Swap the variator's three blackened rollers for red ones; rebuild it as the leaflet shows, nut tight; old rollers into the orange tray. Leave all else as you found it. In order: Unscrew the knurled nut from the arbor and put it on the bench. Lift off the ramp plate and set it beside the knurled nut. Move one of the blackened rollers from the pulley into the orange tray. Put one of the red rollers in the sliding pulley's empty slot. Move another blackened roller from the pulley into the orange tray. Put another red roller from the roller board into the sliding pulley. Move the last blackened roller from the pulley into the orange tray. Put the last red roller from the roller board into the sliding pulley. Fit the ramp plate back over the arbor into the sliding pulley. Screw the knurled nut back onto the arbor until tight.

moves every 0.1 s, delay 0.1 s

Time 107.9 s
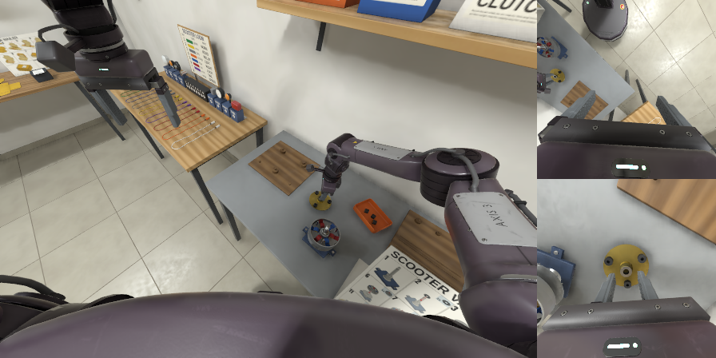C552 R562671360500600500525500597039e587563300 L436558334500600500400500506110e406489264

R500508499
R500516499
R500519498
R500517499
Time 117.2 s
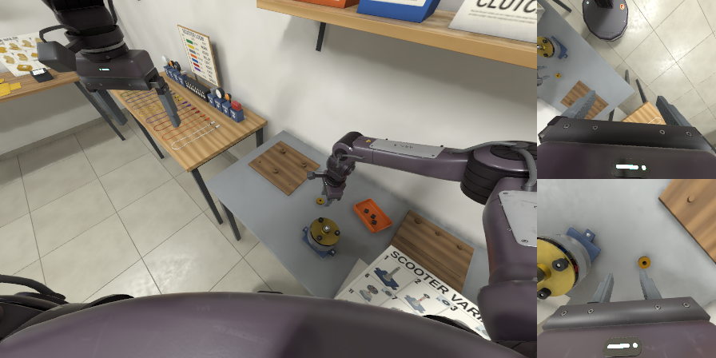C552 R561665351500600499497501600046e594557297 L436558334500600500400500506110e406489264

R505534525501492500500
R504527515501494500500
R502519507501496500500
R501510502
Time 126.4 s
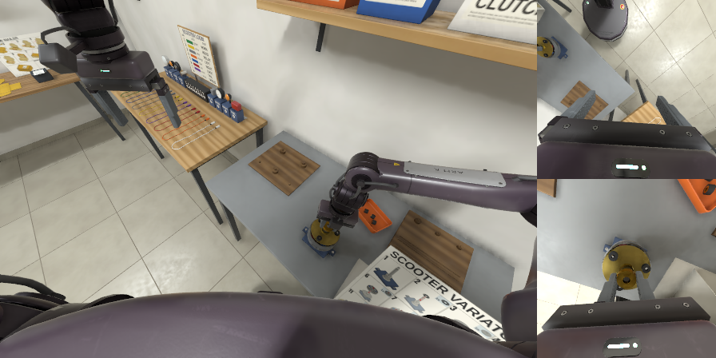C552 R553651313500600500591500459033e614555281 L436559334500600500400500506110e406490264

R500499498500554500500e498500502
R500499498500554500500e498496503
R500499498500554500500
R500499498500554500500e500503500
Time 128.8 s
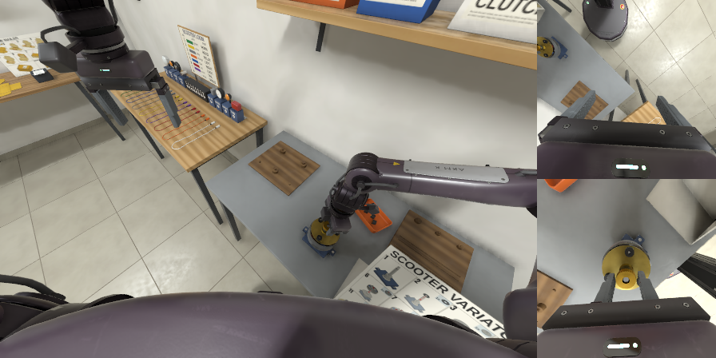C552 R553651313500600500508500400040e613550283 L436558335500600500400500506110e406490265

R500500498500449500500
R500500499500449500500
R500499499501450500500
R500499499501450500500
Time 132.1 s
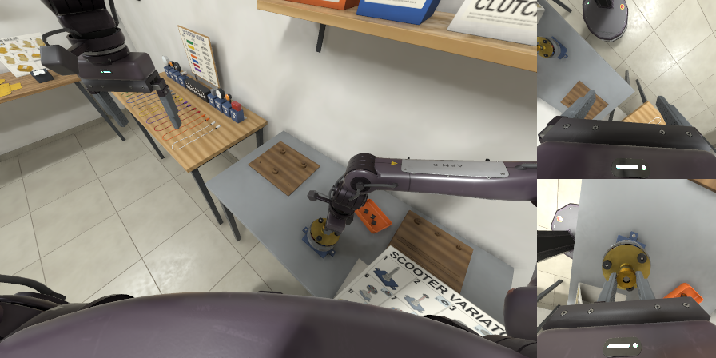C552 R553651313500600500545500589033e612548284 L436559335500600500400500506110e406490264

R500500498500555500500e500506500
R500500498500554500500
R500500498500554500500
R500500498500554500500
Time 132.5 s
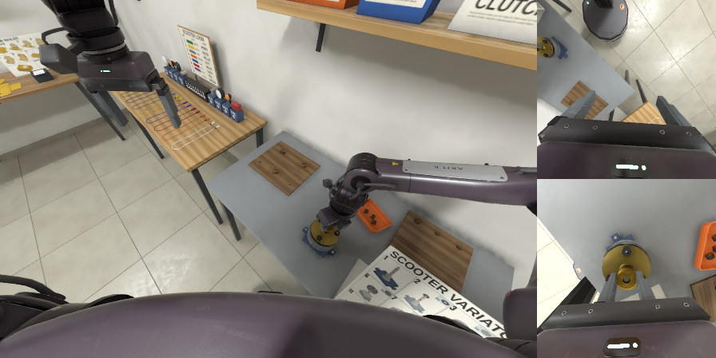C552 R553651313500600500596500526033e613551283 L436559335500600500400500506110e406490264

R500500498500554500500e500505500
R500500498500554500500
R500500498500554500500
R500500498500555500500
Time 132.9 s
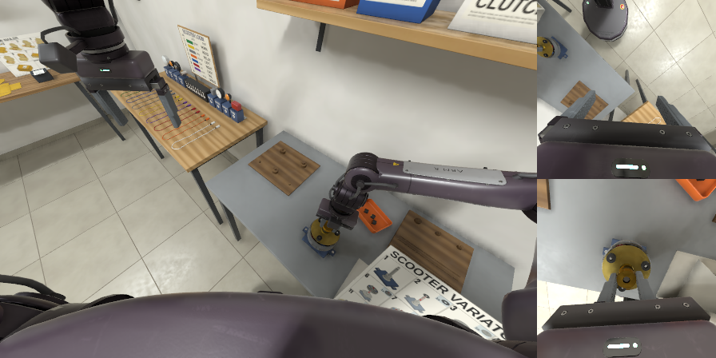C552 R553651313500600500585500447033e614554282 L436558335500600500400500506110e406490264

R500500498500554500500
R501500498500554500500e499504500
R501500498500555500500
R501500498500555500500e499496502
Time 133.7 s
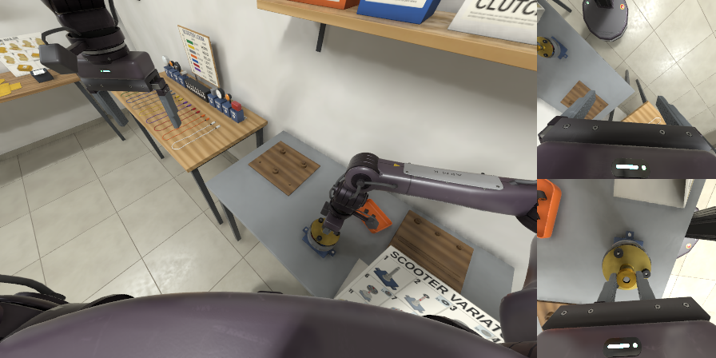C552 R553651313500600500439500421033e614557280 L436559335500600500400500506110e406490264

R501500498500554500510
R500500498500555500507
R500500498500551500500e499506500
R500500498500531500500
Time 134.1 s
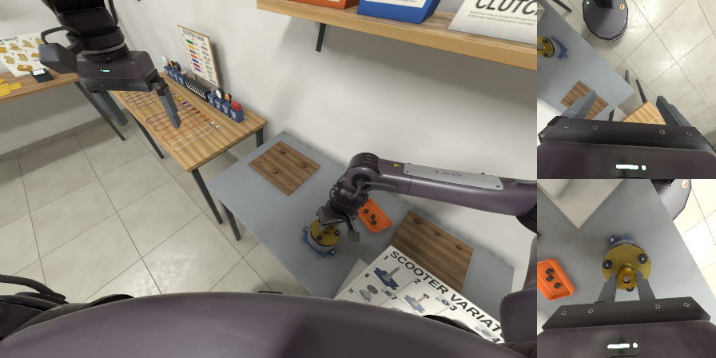C552 R553651313500600500400500502033e614558280 L436559335500600500400500506110e406490264

hold
R500499499
R500499500500496500500
R500499500500477500500
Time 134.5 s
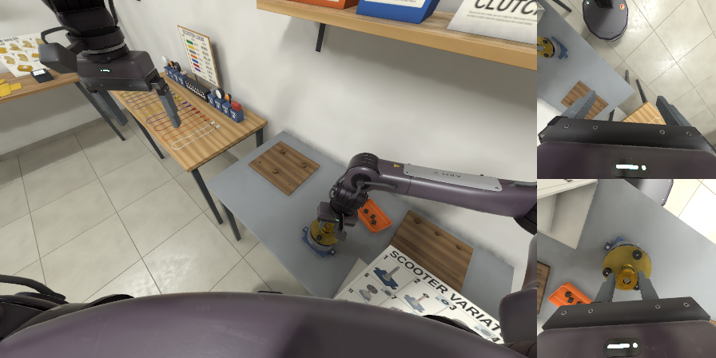C552 R553651313500600500402500520040e614558280 L436558335500600500400500506110e406490265

R500499499500457500500e497494504
R500499499500448500500
R500499499501446500500
R500500499500445500500e498492504
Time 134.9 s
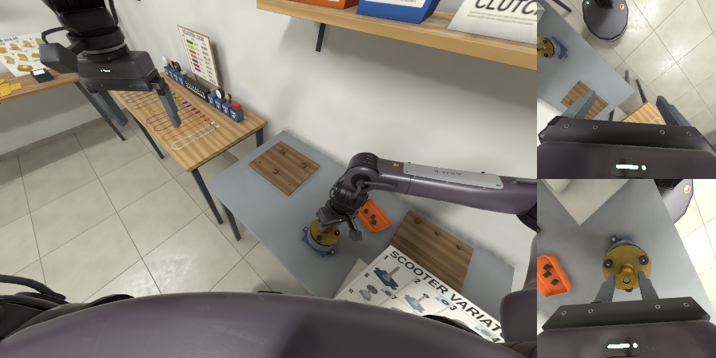C552 R553651313500600500406500466040e614556281 L436559335500600500400500506110e406490265

R500499499500446500500
R500499499500446500500
R500499499500446500500
R500499499501446500500e497493503
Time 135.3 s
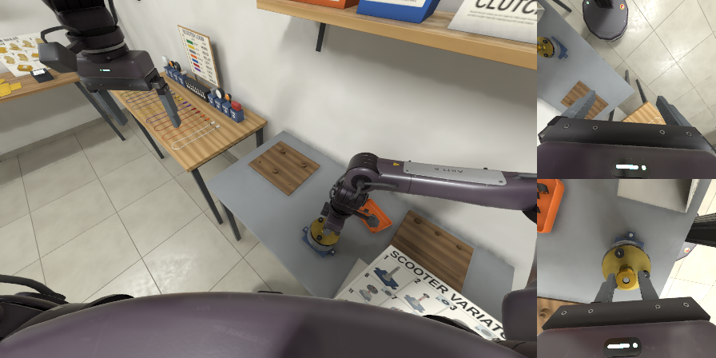C552 R553651313500600500472500404040e613553282 L436558335500600500400500506110e406490265

R500500499501446500500
R500500499500446499500
R500499499500446500500e496491506
R500499499500446500500
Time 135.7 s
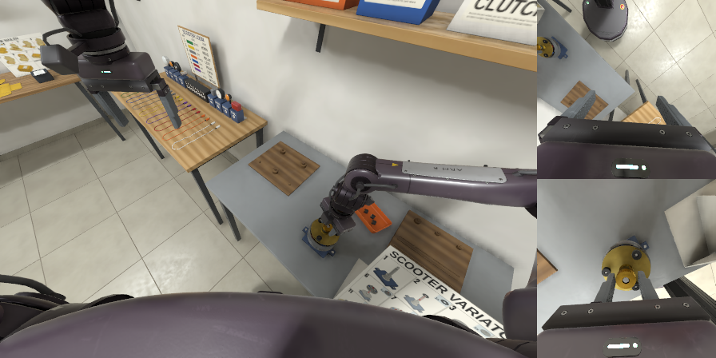C552 R553652313500600500543500410040e613551283 L436559335500600500400500506110e406490265

R500499499500446500500
R500499498500446500500
R500499499500446500500e496491504
R500500499500446500500
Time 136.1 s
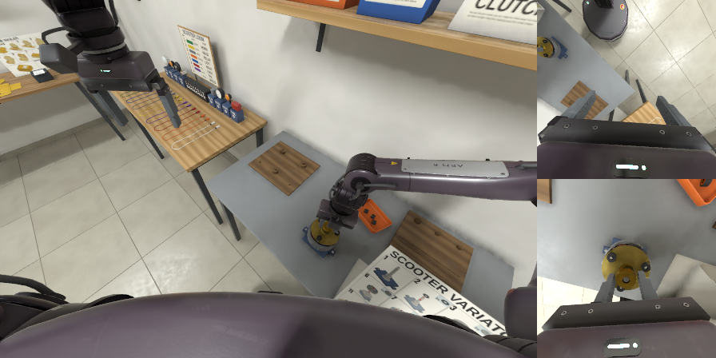C552 R553651313500600500596500471040e612547284 L436559335500600500400500506110e406490265

R500500499500446500500
R500499499500446500500
R500499499500446500500e498498502
R500499499500445500500
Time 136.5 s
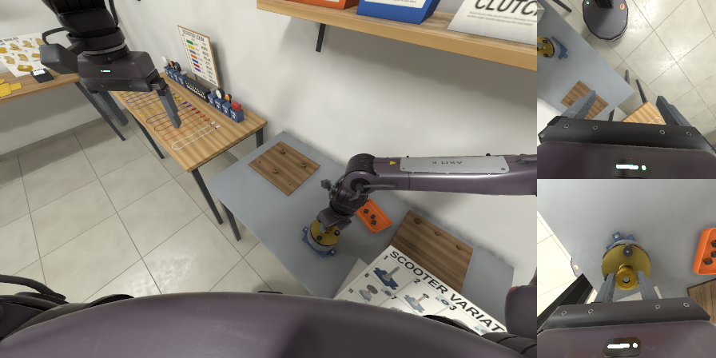C552 R553651313500600500586500551040e610544285 L436559335500600500400500506110e406490265

R500500499500446500500
R500499499500446500500e499503501
R500499498500446500500
R501500498500446500500
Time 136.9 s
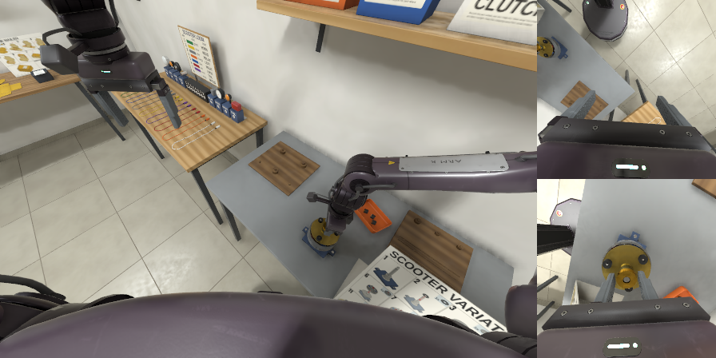C552 R553652313500600500509500600040e610544285 L436559335500600500400500506110e406490265

R500499499500446500489
R500499499500446500500
R500499499500450500500
R500500499500469500500
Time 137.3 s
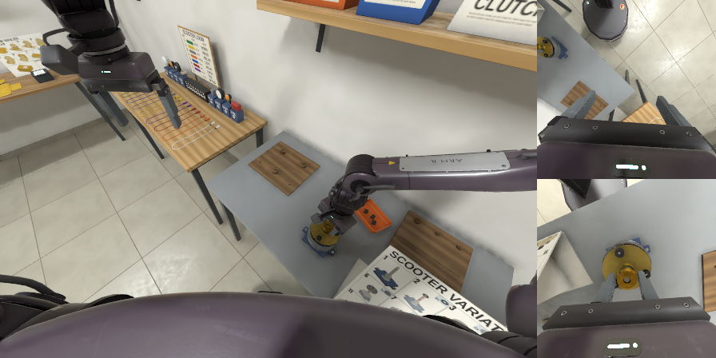C552 R553652313500600500440500580040e609541286 L436559335500600500400500506110e406490265

R500500498500489500500
hold
R500500498500500500494
hold
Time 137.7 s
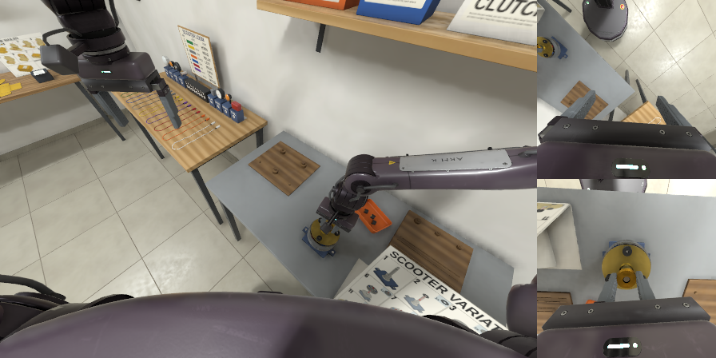C552 R553651313500600501421499561033e608540286 L436559335500600500400500506110e406490265

hold
R500500498500523500500e499502501
R500500498500546500500
R500500498500554500500
R500500498500555501500
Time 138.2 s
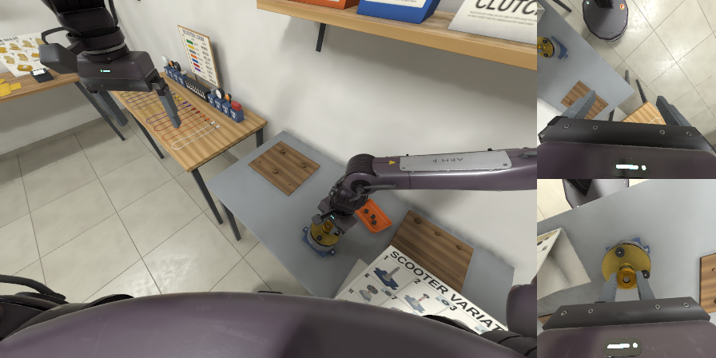C552 R553651313500600500454500589033e609541286 L436559335500600500400500506110e406490264

R500500498500555501500
R500500498500555500500e502507499
R500500498500555500500
R500500498500554500500
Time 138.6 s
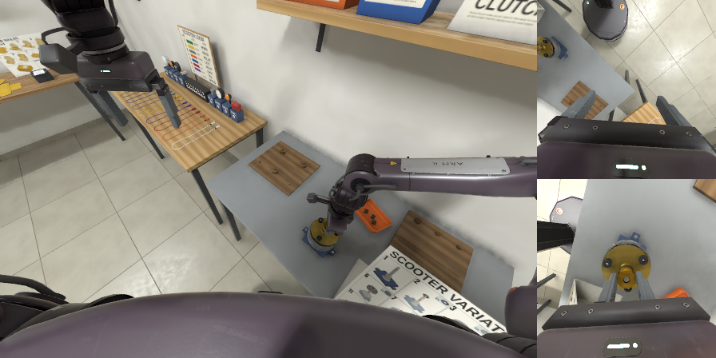C552 R553651313500600500545500589033e611546284 L436559335500600500400500506110e406490264

R500500498500554500500
R500500498500554500500e501507499 Le504500504
R500500498500554500500
R500500498500555500500
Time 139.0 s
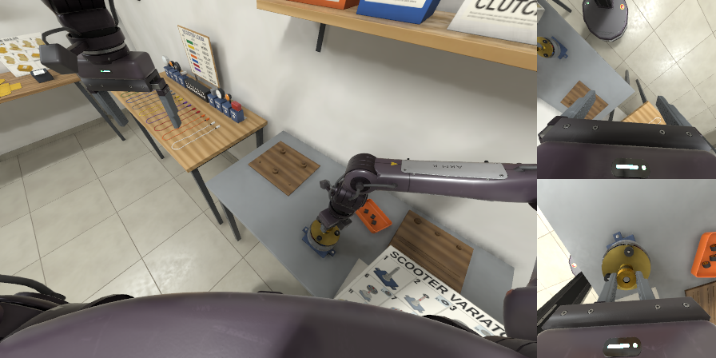C552 R553651313500600500593500537033e612549284 L436559335500600500400500506110e406490264

R500500498500555500500
R500500498500554500500e501507499
R500500498501554500500
R500500498501554500500
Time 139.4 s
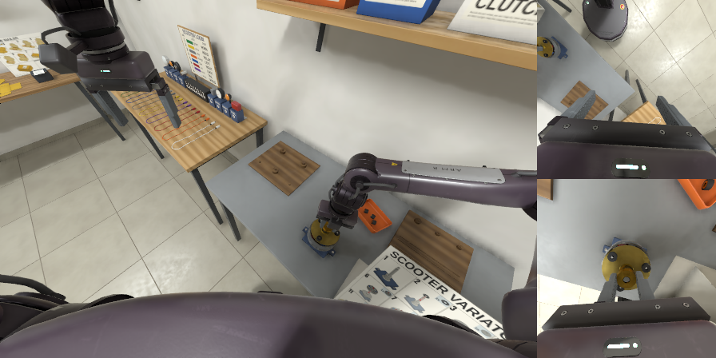C552 R553651313500600500590500455033e613552282 L436559335500600500400500506110e406490264

R500500498500554501500e500505499
R501500498500554501500
R501500498500554500500
R501500498500554500500
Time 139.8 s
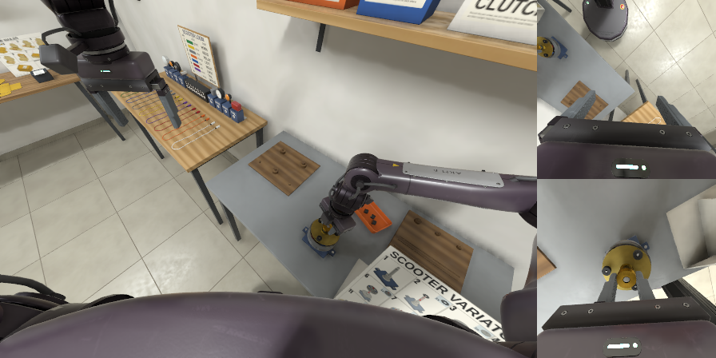C552 R553652313500600500528500404032e614555281 L436559335500600500400500506110e406490264

R501500498500555500500
R501500498500555500500e498504501
R501500498500554500500e498496503
R501500498500554500500
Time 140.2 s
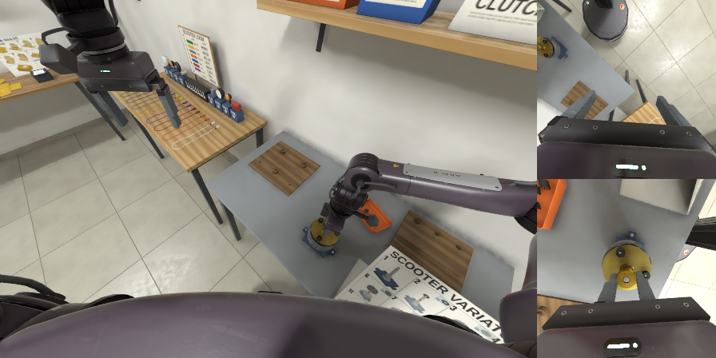C552 R553651313500600500447500415032e614558280 L436559335500600500400500506110e406490264

R501500498500554500500e499501501
R501500498500554500510
R500500498500554500507
R500500498500551500500
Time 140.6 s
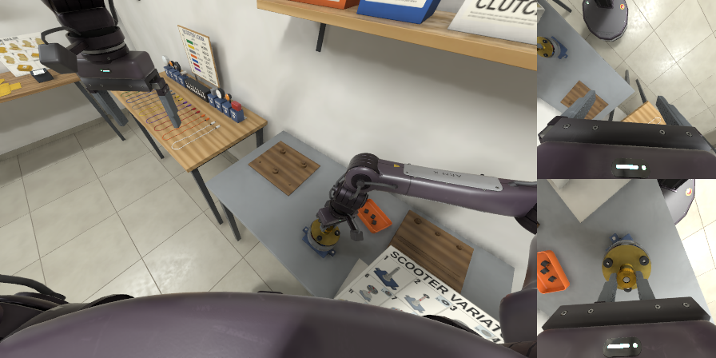C552 R553651313500600500402500482032e614558280 L436559335500600500400500506110e406490264

R500500498500531500500
R500500498500511500500
hold
R500499500500496500500
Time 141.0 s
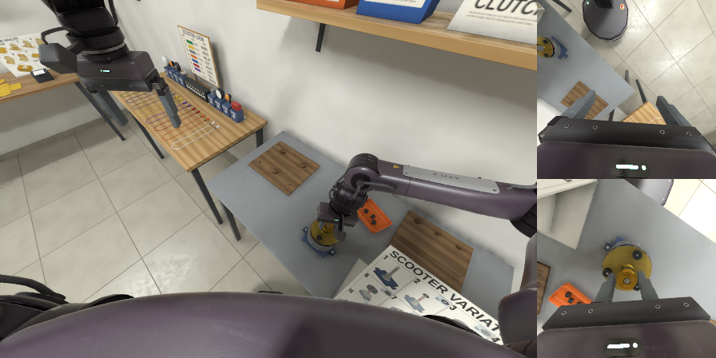C552 R553652313500600500402500521039e614560280 L436558335500600500400500506110e406490265

R500499500500476500500e499494503
R500499499500456500500
R500499499500447500500
R500500498500446500500
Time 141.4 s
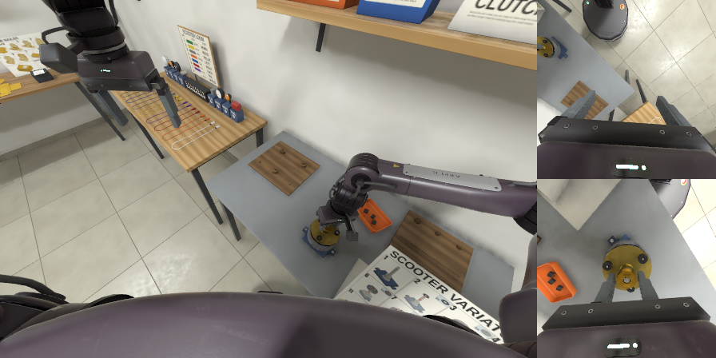C552 R553651313500600500403500475039e614558280 L436559335500600500400500506110e406490265

R500500498500446500500e497494504
R500499499500446500500
R500499500500446500500
R500499499500446500500e497493504
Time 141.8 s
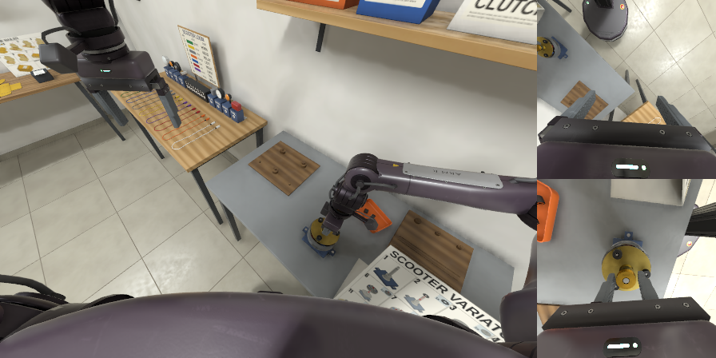C552 R553652313500600500462500407039e614555281 L436559335500600500400500506110e406490265

R500499499500446500500
R500499499501446500500
R500500499501446500500e496493504
R500500499500446500500
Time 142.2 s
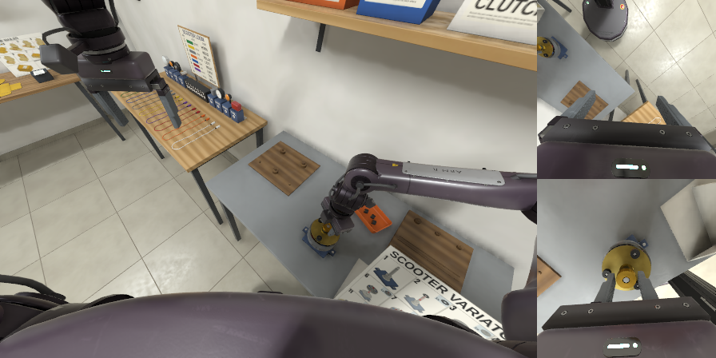C552 R553652313500600500534500406039e613553282 L436559335500600500400500506110e406490265

R500499499500446500500
R500499499500446500500e497492503
R500499498500446500500
R500499499500446500500
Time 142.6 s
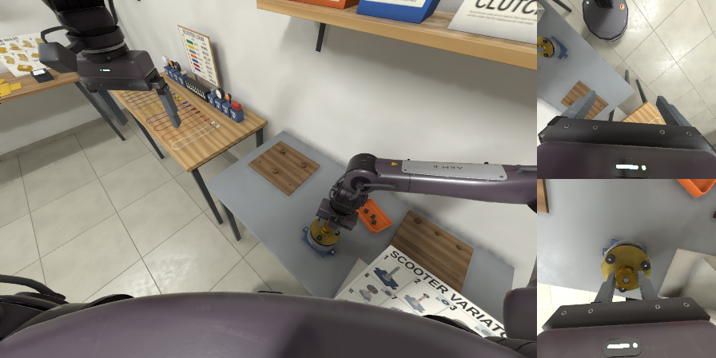C552 R553652313500600500592500461039e612550283 L436558335500600500400500506110e406490264

R500500499500446500500e495491505
R500500499500446500500
R500499499500445500500
R500499498500446500500
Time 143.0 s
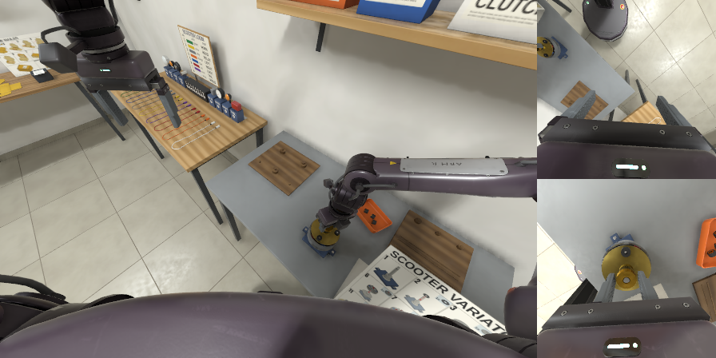C552 R553652313500600500591500542039e611546285 L436558335500600500400500506110e406490265

R500499499501446500500
R500500499500446500500e498498502
R500499499500446500500
R500499499500446500500e499502501
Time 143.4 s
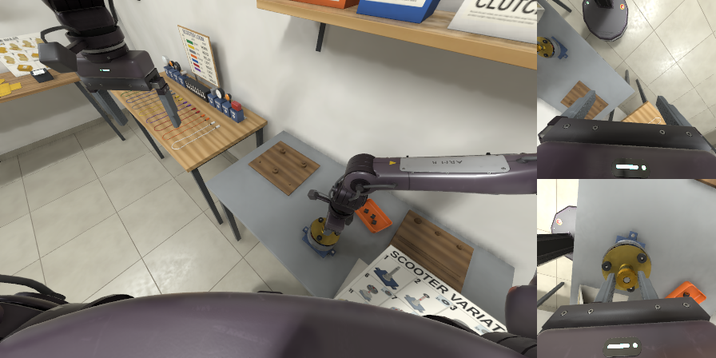C552 R553651313500600500530500596039e610543285 L436558335500600500400500506110e406489265

R500499499500446500500
R501500498500446500489
R500499499500446500500
R500499499500449500500
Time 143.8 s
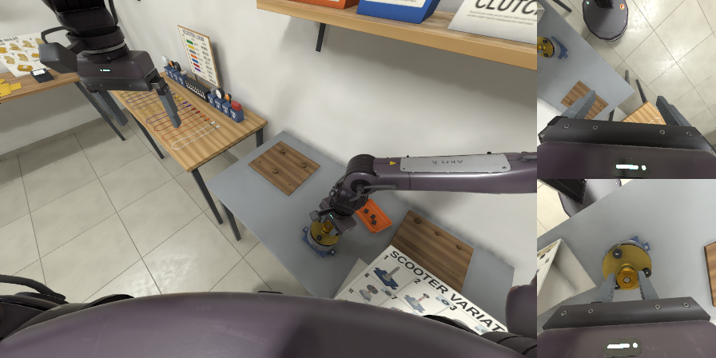C552 R553652313500600500440500580039e609542286 L436558335500600500400500506110e406490265

R500499499500469500500
R500500498500490500500
hold
R500500498500500500494
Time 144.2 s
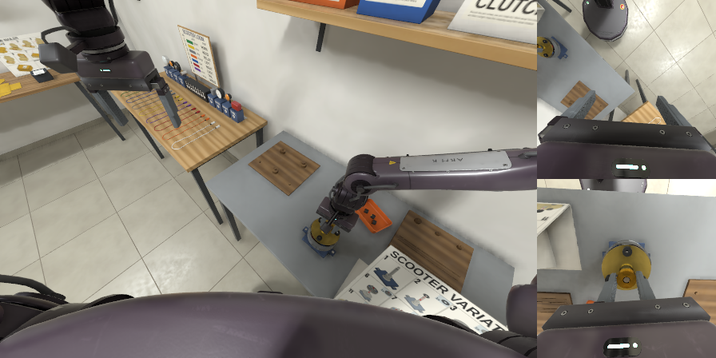C552 R553651313500600500421499561033e609541286 L436558335500600500400500506110e406490264

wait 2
R500500498500523500500
R500500498500546500500
R500500498500554500500
R500500498500555500500
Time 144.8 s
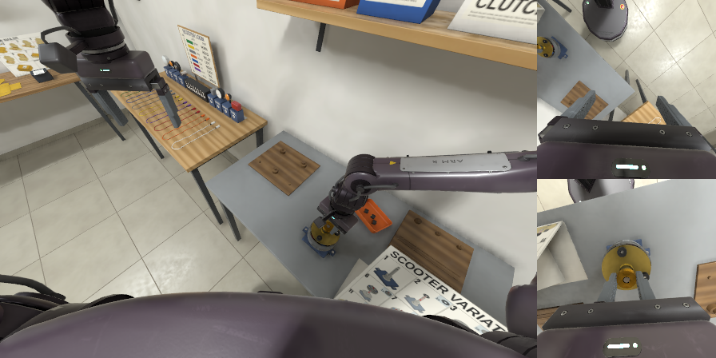C552 R553651313500600500446500584033e610543285 L436558335500600500400500506110e406490264

R500500498500555500500
R500500498500554500500e501507499
R500500498500554500500
R500500498500555500500
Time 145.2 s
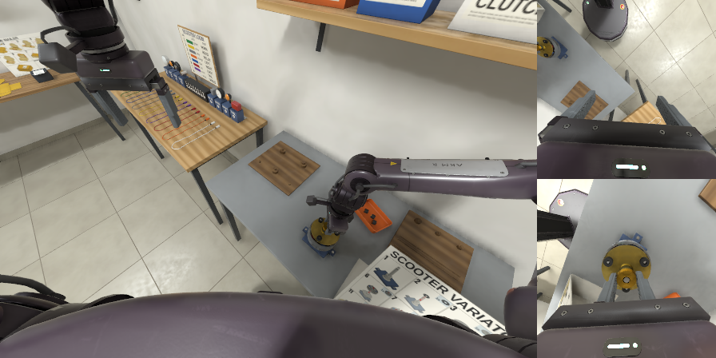C552 R553651313500600500526500597033e611547284 L436558335500600500400500506110e406490264

R500500498500555500500
R500500498500554500500e501505500
R500500498501554500500
R500500498501555500500
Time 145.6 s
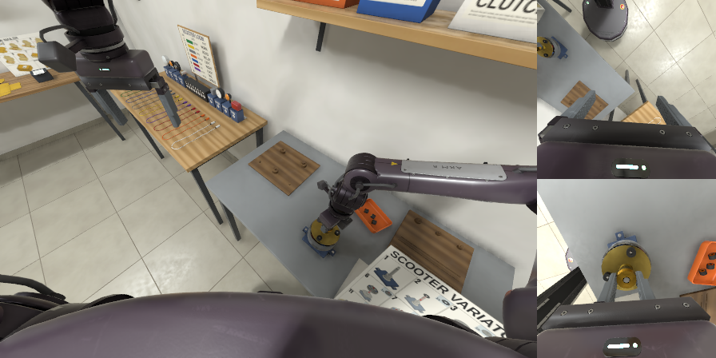C552 R553651313500600500589500546033e612550283 L436558335500600500400500506110e406489264

R500500498500554500500
R500500498500554500500
R500500498500554501500e500505499
R500500498500554501500
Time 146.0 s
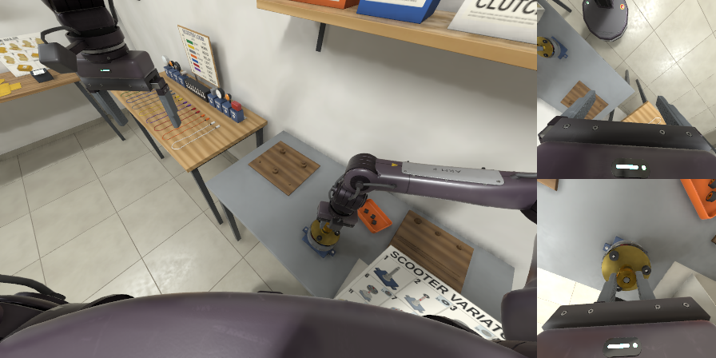C552 R553652313500600500594500465033e613554282 L436558335500600500400500506110e406490264

R500500498500555500500
R500500498500554500500
R500500498500554500500
R500500498500555500500e501504499
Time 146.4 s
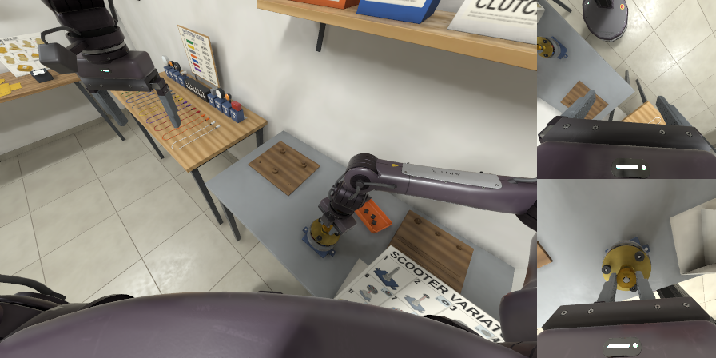C552 R553652313500600500528500404033e614557281 L436559335500600500400500506110e406490264

R500500498501555500500e500498501
R500500498501554500500e499497502
R500500498500554500500
R500500498500554500500
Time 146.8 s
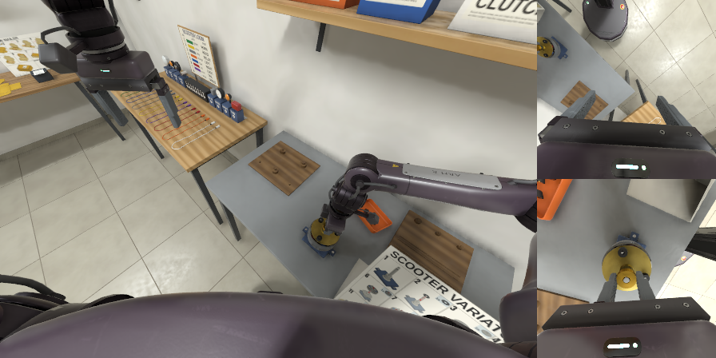C552 R553652313500600500456500410033e614557281 L436558335500600500400500506110e406490264

R500500498500554500500e500499501
R500500498500554500510e499493503
R500500498500554500506
R500500498500551500500
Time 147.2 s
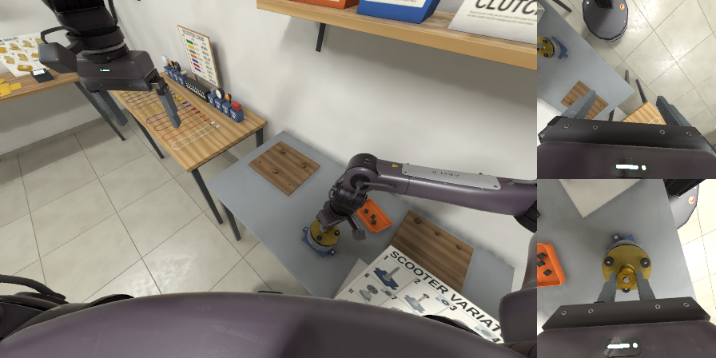C552 R553652313500600500404500472033e614557281 L436559335500600500400500506110e406490264

R500500498500531500500
R500500498500510500500
R500499500501502500500
R500499500501496500500
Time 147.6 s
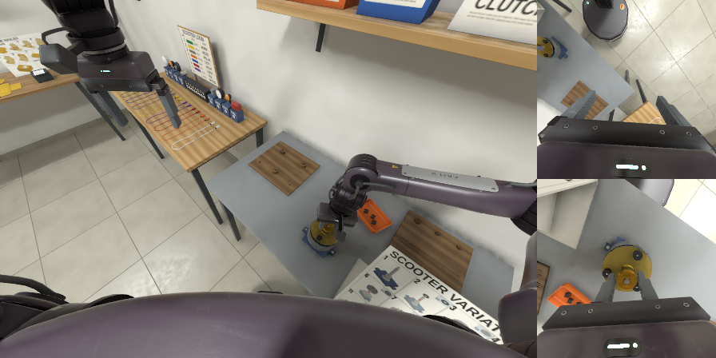C552 R553652313500600499402500520039e614559280 L436559335500600500400500506110e406490264

R500499499500476500500e500495502
R500499499500456500500
R500499500500448500500
R500499499500446500500e497493504
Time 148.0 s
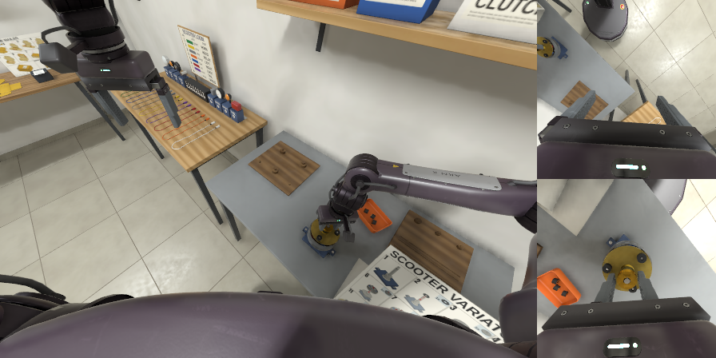C552 R553652313500600500401500485039e614557281 L436558335500600500400500506110e406490265

R500500498500446500500
R500499499500446500500
R500499499500446500500e497492504
R500499499500446500500
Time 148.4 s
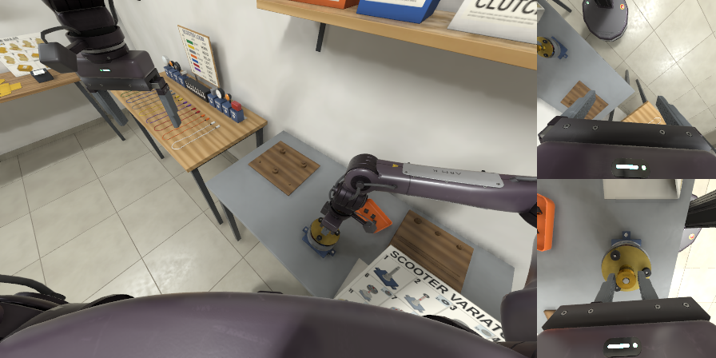C552 R553652313500600500444500417039e614555282 L436558335500600500400500506110e406490265

R500500499500446500500
R500500499500446500500
R500499499500446500500e495492505
R500499499501446500500
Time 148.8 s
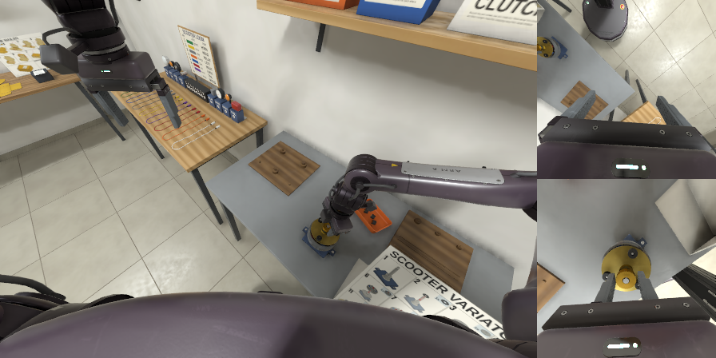C552 R553652313500600500524500403039e613552283 L436559335500600500400500506110e406490265

R500499499501445500500
R500499499500446500500e495492505
R500499499500446500500
R500499499500446500500
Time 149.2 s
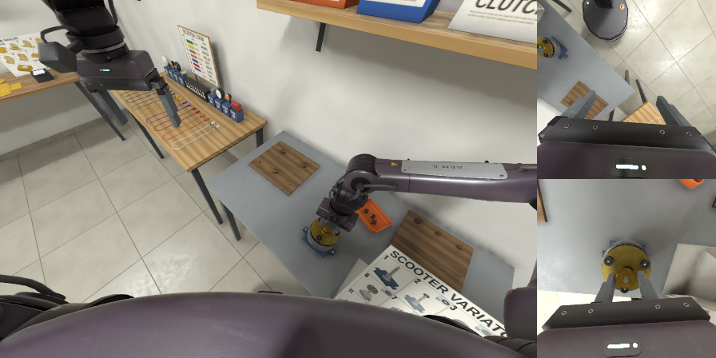C552 R553652313500600500588500452039e612548284 L436558335500600500400500506110e406489265

R500500498500446500500e496491504
R500500498500446500500
R500499499500446500500
R500499499500446500500e499500501
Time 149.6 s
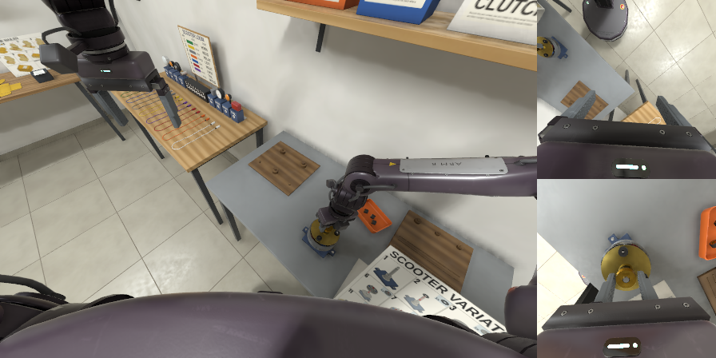C552 R553652313500600500591500542039e610544286 L436559335500600500400500506110e406490265

R500499499500446500500
R500500499500445500500e498501502
R500499499500446500500e499502501
R500500499500446500500
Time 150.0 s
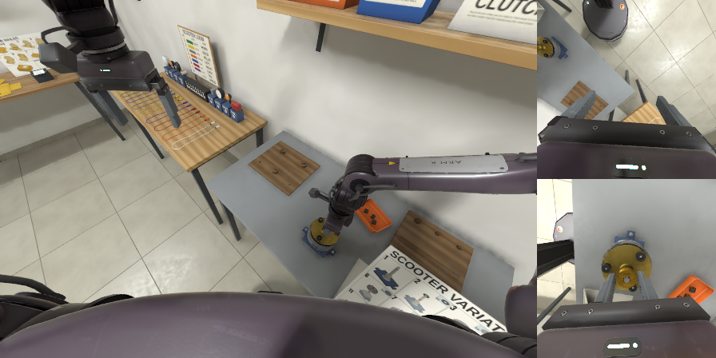C552 R553652313500600500539500592039e610544286 L436559335500600500400500506110e406490265

R500499499500446500500e499502501
R500499499500446500461
R501500499500446500500
R500499499500449500500
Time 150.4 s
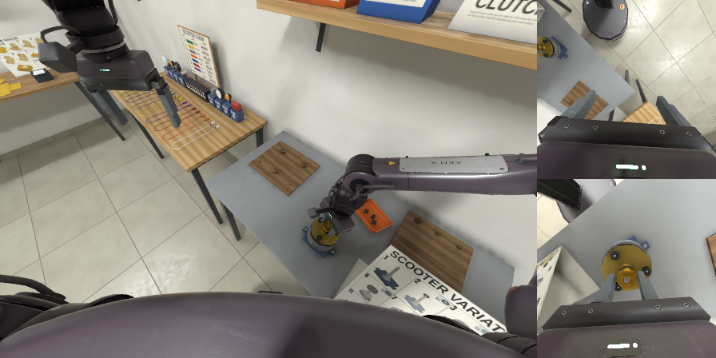C552 R553652313500600500459500591039e610544286 L436558335500600500400500506110e406490264

R500499498500469500500
R500499498500490500500
hold
R500499498500500500500
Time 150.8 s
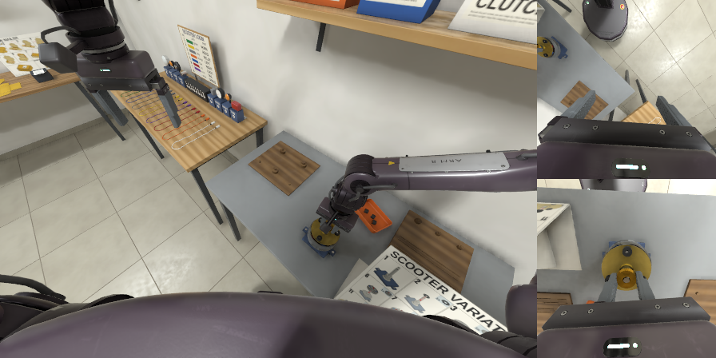C552 R553652313500600500421500561032e609542286 L436558335500600500400500506110e406490264

hold
hold
R500499498500520500500
R500499498500539500500
R500499498500545500500
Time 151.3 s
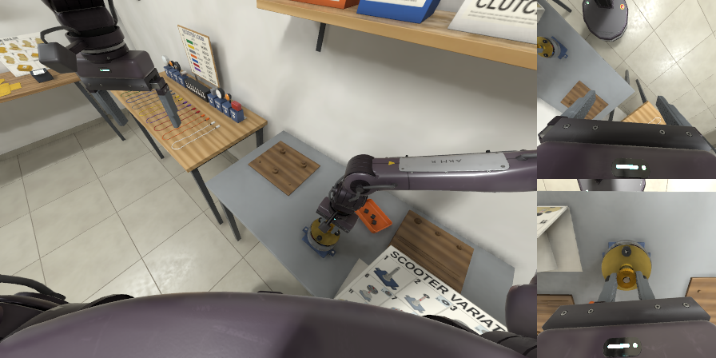C552 R553652313500600500428500570032e609542286 L436558335500600500400500506110e406490264

R500499498500546500500
R500499498500546500500
R500499498500545500500e500505500
R500499498500545500500
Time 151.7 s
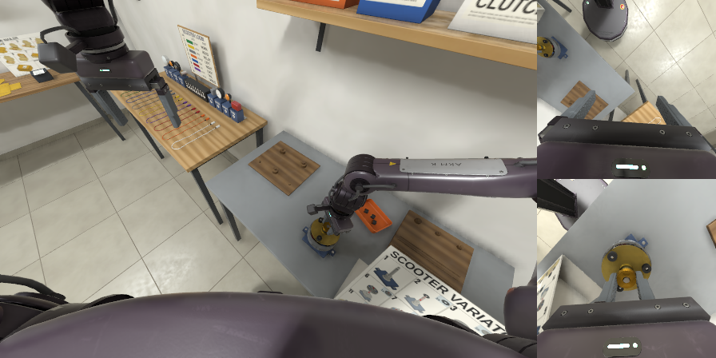C552 R553652313500600500499500600032e611547284 L436558334500600500400500506110e406490264

R500499498501545500500
R500499498501545500500
R500499498501545500500
R500499499501545500500
